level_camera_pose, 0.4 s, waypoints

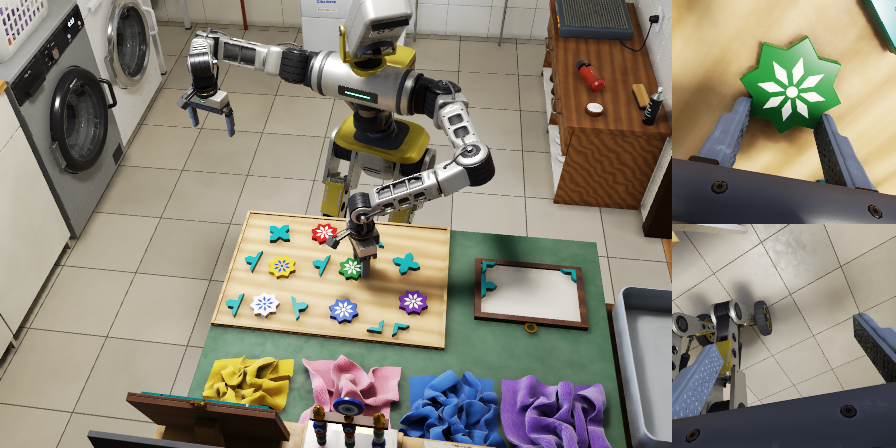R -393 1219 1565, 0 100 0, -91 0 42, 110. L 21 1385 1178, 0 100 0, -30 0 95, 54. Base. Camera 1413, -2 72 69, 100 3 0
R402805641500600500409500542110 L505846545500600500470500595054 B500500500

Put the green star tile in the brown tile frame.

L508838544500600500472500596033
